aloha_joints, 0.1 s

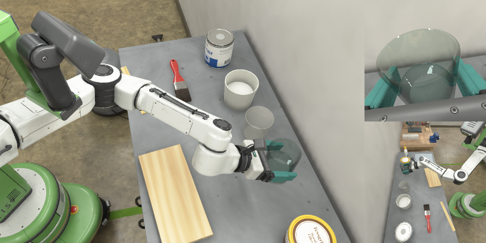R joints -92 72 90 93 -11 -45 107, 845 486 135, 73 60 -33, 66 -75 8, 85. Torso joints 492. Camera 812 27 872, -30 47 -83, 84 54 0
[-1.613, 1.249, 1.578, 1.631, -0.185, -0.780, 1.868, 0.90, 0.492]

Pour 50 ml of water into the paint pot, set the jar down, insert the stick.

[-1.694, 1.255, 1.532, 1.623, -0.255, -0.735, 1.860, 0.80, 0.492]
